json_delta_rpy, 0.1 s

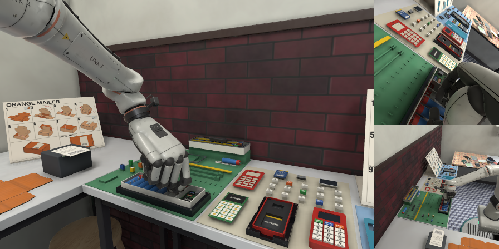R 537 91 22, 1 16 -99, 1 -99 -16, 8, tips 26 46 155, 25 86 157, 9 64 89, -14 61 79, -31 59 72. Base. Camera 97 -271 309, 83 53 -20, 53 -85 -3

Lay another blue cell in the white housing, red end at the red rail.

{"arm": {"position": {"x": 10.0, "y": -2.4, "z": 8.8}, "rotation": {"roll": -0.4, "pitch": -0.8, "yaw": 0.0}, "grip": 0.22, "thumb": {"thumb_x": -0.9, "thumb_y": -3.3, "thumb_z": -2.3}, "index": {"index_x": -0.3, "index_y": 5.5, "index_z": -0.9}, "middle": {"middle_x": 0.0, "middle_y": 0.0, "middle_z": 1.2}, "ring": {"ring_x": 0.0, "ring_y": -2.1, "ring_z": 6.3}, "little": {"little_x": 0.8, "little_y": -2.0, "little_z": 5.2}}}
